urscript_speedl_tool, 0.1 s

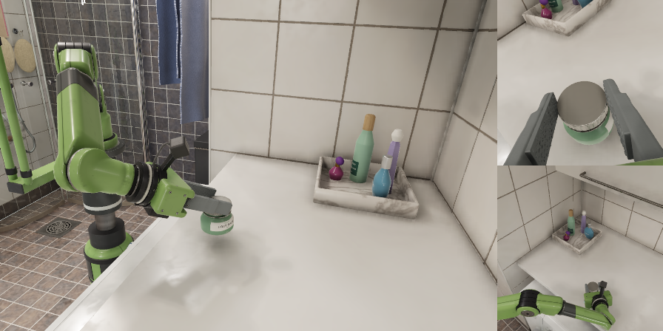R -39 292 520, 76 44 48, 53 0 -85, 51. Camera 376, 2 39 92, 100 -5 0

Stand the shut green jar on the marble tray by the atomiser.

speedl(in_tool([0.139, -0.011, 0.154, 0.00, 0.00, 0.00]), a=5)
rq_move(153)
